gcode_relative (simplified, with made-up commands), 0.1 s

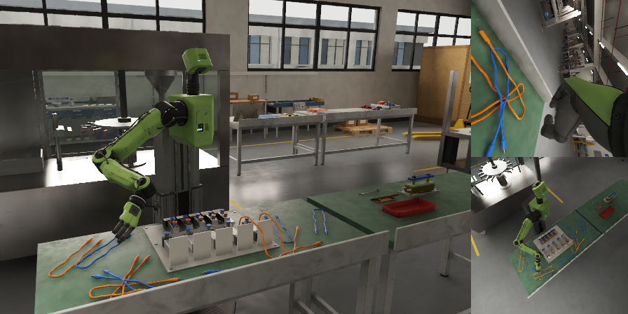R 384 -576 1012, -23 -59 -77, 89 -44 8, 8, tips 18 30 106, 18 64 108, 7 43 74, -10 40 66. Base. Camera 1580 -1075 1629, -73 64 -24, 66 75 1

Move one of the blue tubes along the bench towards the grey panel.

G91 G1 X-5.0 Y-2.6 Z-5.8 A1.0 B-0.7 C-4.0 S8.3
